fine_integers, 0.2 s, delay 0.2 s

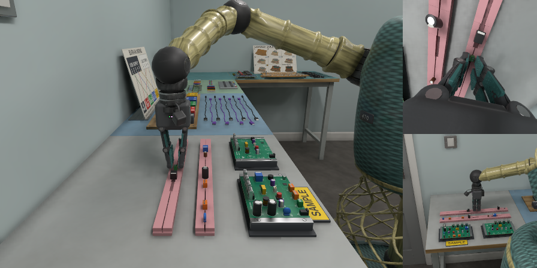R 764 113 40, -1 0 -100, 100 -6 -1, 16. Camera 729 772 327, -5 -95 -32, -100 5 -1
76375,11338,4012,-22902,-21463,70,1571

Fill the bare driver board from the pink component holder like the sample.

76355,11282,3675,-22905,-21467,52,1570
